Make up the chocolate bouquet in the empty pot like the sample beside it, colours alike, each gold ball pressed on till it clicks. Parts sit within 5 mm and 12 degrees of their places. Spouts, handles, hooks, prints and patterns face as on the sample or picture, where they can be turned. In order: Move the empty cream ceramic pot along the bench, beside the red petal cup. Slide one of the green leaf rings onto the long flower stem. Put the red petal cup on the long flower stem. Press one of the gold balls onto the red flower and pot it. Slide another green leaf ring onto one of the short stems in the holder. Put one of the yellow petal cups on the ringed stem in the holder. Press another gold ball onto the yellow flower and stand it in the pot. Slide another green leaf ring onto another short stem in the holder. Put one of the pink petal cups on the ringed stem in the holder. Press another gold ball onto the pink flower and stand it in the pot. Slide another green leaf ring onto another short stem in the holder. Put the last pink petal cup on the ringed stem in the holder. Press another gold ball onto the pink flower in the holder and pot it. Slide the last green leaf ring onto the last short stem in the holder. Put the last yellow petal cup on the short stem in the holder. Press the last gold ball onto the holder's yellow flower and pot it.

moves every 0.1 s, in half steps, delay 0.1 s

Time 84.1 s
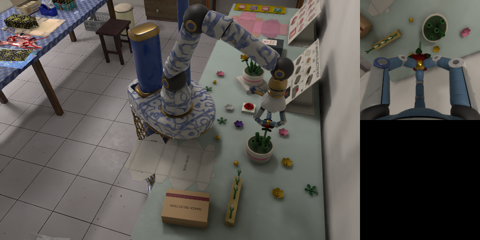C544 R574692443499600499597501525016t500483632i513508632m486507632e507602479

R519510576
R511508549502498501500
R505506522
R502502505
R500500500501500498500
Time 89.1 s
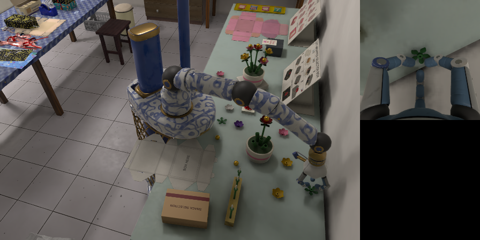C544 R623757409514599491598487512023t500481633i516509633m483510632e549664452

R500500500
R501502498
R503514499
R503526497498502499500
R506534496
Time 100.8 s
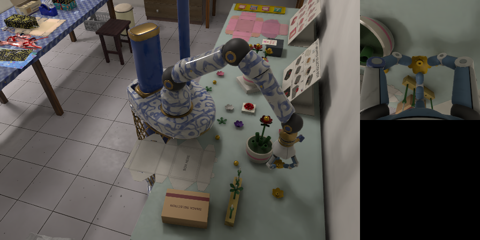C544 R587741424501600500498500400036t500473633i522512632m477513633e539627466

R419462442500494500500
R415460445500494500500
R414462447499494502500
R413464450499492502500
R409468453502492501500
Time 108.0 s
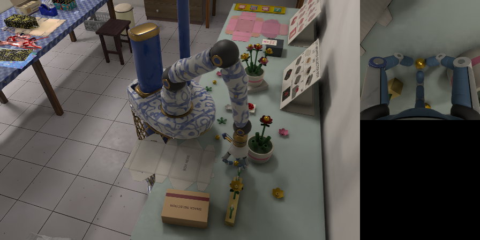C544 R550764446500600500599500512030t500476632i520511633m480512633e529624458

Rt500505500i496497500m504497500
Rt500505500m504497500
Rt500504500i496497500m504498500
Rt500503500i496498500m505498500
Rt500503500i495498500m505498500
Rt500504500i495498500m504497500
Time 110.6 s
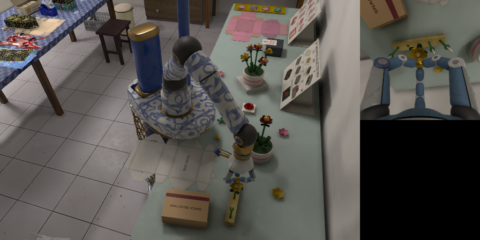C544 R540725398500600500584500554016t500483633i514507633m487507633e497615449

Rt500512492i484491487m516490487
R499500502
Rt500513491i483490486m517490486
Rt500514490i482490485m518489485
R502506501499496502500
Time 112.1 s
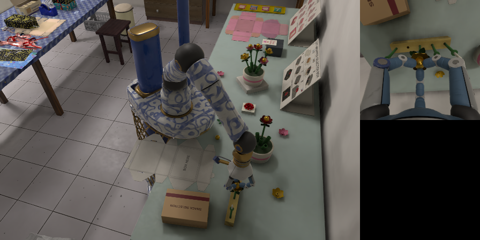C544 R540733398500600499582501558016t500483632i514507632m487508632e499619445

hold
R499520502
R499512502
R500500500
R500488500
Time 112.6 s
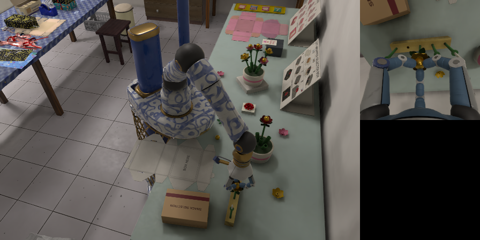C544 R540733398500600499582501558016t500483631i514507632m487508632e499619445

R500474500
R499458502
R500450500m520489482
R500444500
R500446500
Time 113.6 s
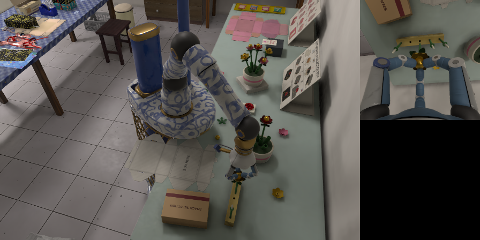C544 R540716398500600499582501558016t500483632i514507632m487508632e496612453

R515496500501496503500
R537490501500494504500
R566484505501490507500
R588478509501486507500
R602476512500484509500
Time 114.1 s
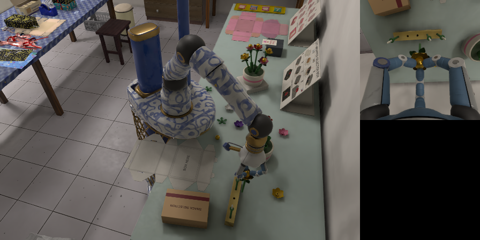C544 R550714398496600500578503562016t500483632i514507632m487508632e501614451

R607476515500482511500
R608478524500482511500
R604482531500482511500
R600484542501480512500
R596488554501478512500
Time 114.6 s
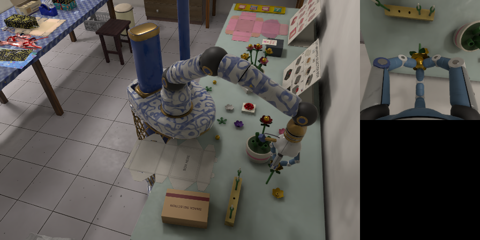C544 R575708403487599499568510573016t500483632i514507632m487508632e520625449

R586488567501476513500
R574488579501476513500
R561490589501478513500
R551492597501478513500
R537494604501478513500
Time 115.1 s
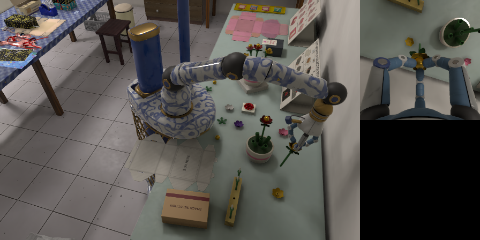C544 R599705424474596496547516587016t500483632i514507632m487508632e539636457

R525498607501478512500
R513504609501480512500
R504508609501482512500
R499510607502484510500i480489482m520488483
R496510599500486509500
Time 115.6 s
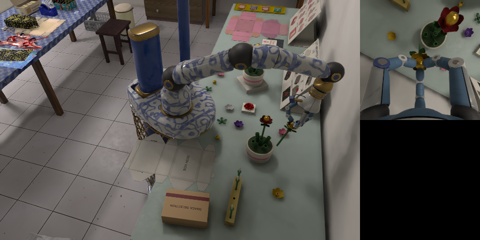C544 R604706453464593491528520594016t500483632i514507632m487508632e547634470

R495508575501488507500
R498506549502492505500
R498502523
hold
hold
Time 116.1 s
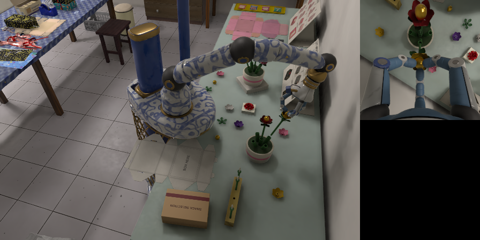C544 R603707467461591488520521596016t500483632i514507632m487507633e549633477

hold
R496508498
R492516499501502498500
R490518498
R492516499501500498500
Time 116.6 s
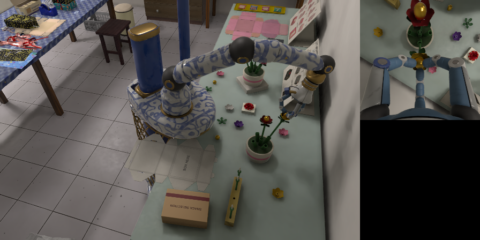C544 R602709467461592489521520596016t500483632i514507632m487507633e548632476

R493514497
R493516497
R490524498
R488528497
R488526497
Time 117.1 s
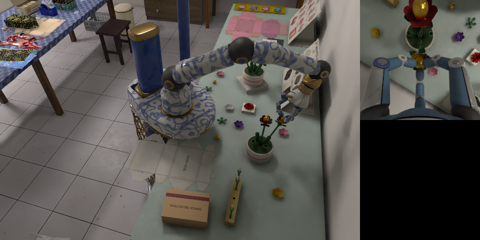C544 R600715466462592489520520596016t500483632i514507632m487507633e547632475

R490520498t500512492i484491487m515491487
R495510498t500504497i494497496m506497496
Rt500499500i501500500m499500500
Rt500498500i501501500m499501500
Rt500498500i502501500m498501500
Rt500497500i503502500m497502500
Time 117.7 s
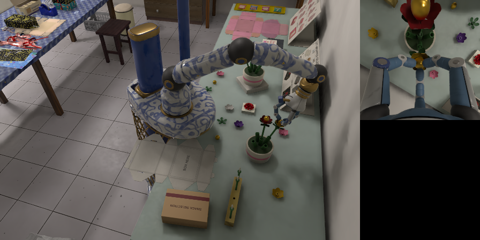C544 R598718466462592489521520596016t500482632i514507632m487507633e547631474

Rt500496500i504502500m496502500
Rt500498500
Ri502502500m497502500
hold
R500498500
R504490502
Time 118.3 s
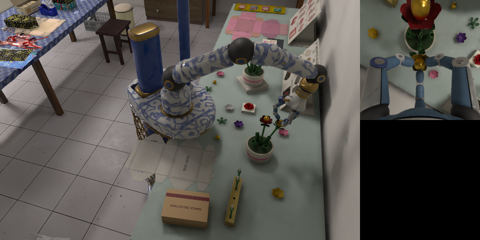C544 R598718466462592489521520596026t500479632i518510632m482511633e547631474

R507476503
R512458503
R514440504
R509428504
R504426502
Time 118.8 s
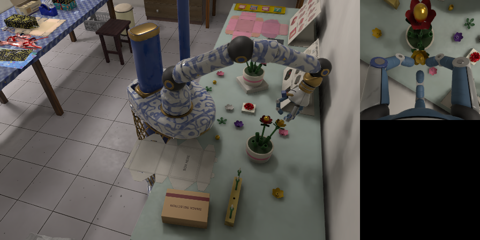C544 R600712466462592489521520596027t500479632i518511632m481511633e546630475

R500442500
R498464499
R498482499
hold
R500500500
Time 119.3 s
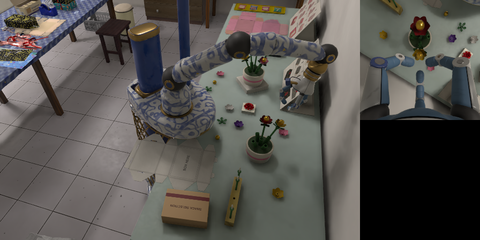C544 R601697467462592489521520596027t500479632i518511632m481511633e545627477

hold
hold
B497493504
B492482510
B487471515
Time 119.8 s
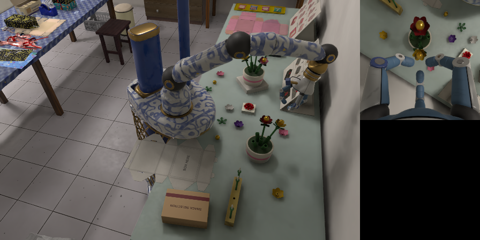C544 R601697467462592489520520596027t500479632i518511632m481511633e544627477

B484464519
B484461521
B485463520
B487470516
B491481510
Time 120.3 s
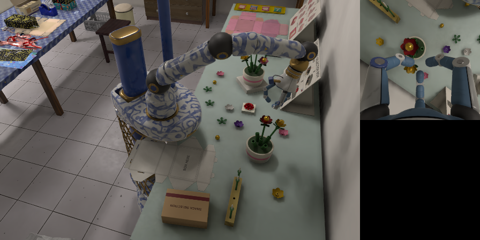C544 R586697470463592487514520597027t500479632i518511632m481511633e527627477

hold
hold
hold
hold
hold
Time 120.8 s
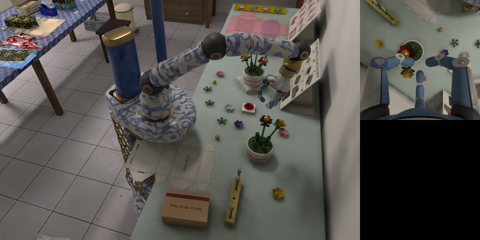C544 R580697472463592486512520597027t500479632i518511632m481511633e523627477

hold
R494504515501500498500t500502500i499500500m501499500
R483508534502498496500i498499499m502499499
R470514563502498495500t500504498i495497497m506497497
R461518583503498493500t500501499i499499499m502499499
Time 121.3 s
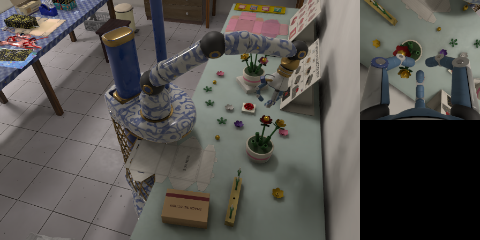C544 R578698475464592486512519597025t500480632i518510632m482510632e521625478

R455524596504496491500t500503499i496498498m504498498
R454528600506496492500t500499502i502501502m498501502
R454532598506496492500
R455534596506496492500t500498501
R456540594506498492500
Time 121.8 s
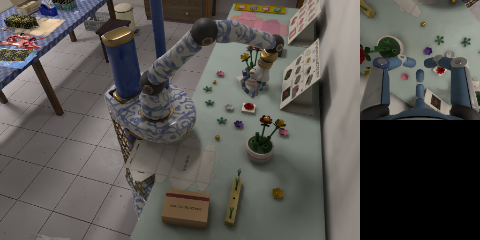C544 R569704497471595488510516598020t500482632i515509631m485509631e513616484

R456544594506498492500
R457546592506496492500
R457546592506496492500
R457546592506496492500
R457546592506496492500
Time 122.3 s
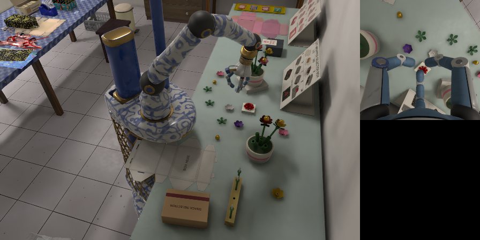C544 R558716523479597491508511599023t500481632i517510632m483510633e512613493

R457546592504498491500
R458546591504498491500
R458548591506496492500
R458550591506496492500
R457554588506496492500
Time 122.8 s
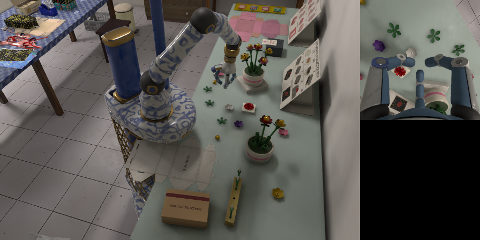C544 R546730551488599494505507600023t500481632i517510632m483510633e514616505

R459558587506496492500
R460560585506498492500
R461562583506498492500
R462562581504496491500
R464560576504496491500
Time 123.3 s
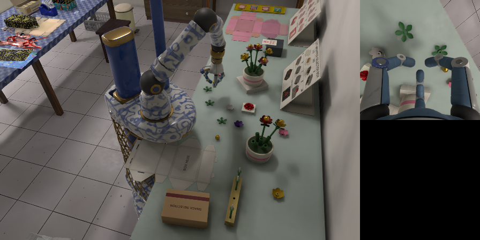C544 R536746574495600498502503600023t500481632i517510632m483510633e517625524

R472546558
R484528537504500495500
R493512516503500497500
hold
R500500500
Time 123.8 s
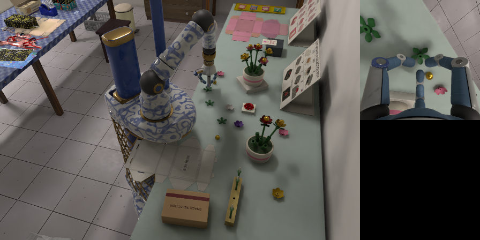C544 R530757588500600500501500600023t500481632i517510632m483510633e516632538

hold
R500502500
R500512500
R500524500
R500534500
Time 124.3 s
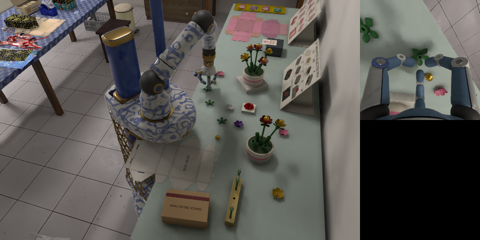C544 R530759588501600500500500600023t500481632i517510632m483510633e516633538

R501536498
R501532498
R500526500
R500514500
hold
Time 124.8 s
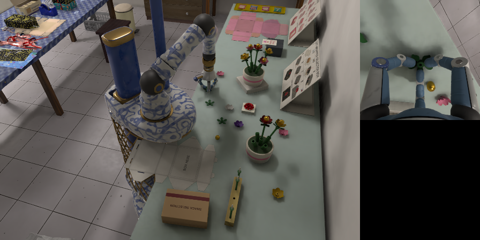C544 R530766588500600500500500600022t500481632i517510632m484509632e517638542

Rt500505501i497498501m503498501
hold
Rt500505501i497498501
Rt500504500i501500500m503498501
Rt500504500m503498501
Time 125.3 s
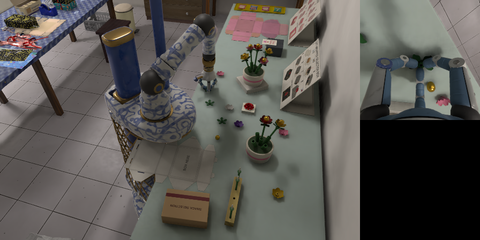C544 R530767588501600500500500600012t500487632i513508632m488507631e517638542

Rt500504500m503498501
Rt500500499i498499500m500499500
Rt500501498i495497498m502498498
R498496499i494497497
R499480497t500502499i495498498m503498498
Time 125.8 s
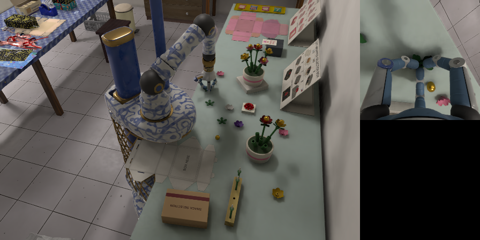C544 R530767588501600500500500600010t500488632i513508632m490506632e517638542

R502462486500502500500i496498498
R504450462500504500500t500502499i497499498m503499498
R505448434500504500500
R509452412500506500500
R509454401499506502500i496498498
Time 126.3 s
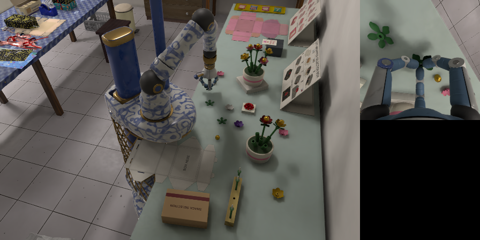C544 R530757581501600500503500600010t500488632i513507632m490506632e516629534

R510456399499506502500t500503498m504498497
R509456401497506501500i495498497
R510456399497508501500
R510456399499508502500
R510458399499506502500
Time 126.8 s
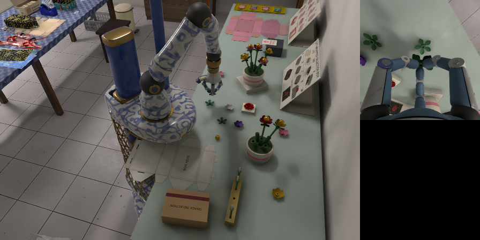C544 R533744551501600500510500600010t500488632i513508632m490506632e510615514

R510460399497506501500
R511462397498508499500
R511466396500508500500
R510470395499506502500
R510476395497506501500
